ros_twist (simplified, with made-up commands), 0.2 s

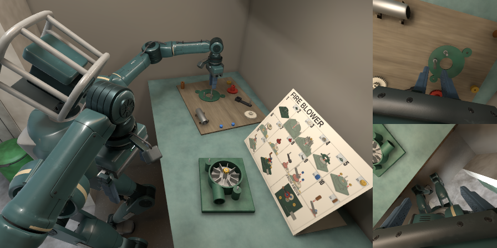R 277 -221 303, -1 0 -100, -35 -94 0, 110. L 509 502 105, 0 -1 -100, -34 94 -1, 27. Base. Camera 416 -517 733, -3 75 -67, 100 5 1

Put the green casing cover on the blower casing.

right_twist: {linear: {x: 0.000, y: 0.000, z: 0.000}, angular: {x: 0.00, y: 0.00, z: 0.00}}
right_gripper: {position: 0.110}
left_twist: {linear: {x: 0.000, y: -0.001, z: -0.088}, angular: {x: 0.00, y: 0.00, z: 0.00}}
left_gripper: {position: 0.027}
cmd_vel: {linear: {x: 0.000, y: 0.000}, angular: {z: 0.00}}
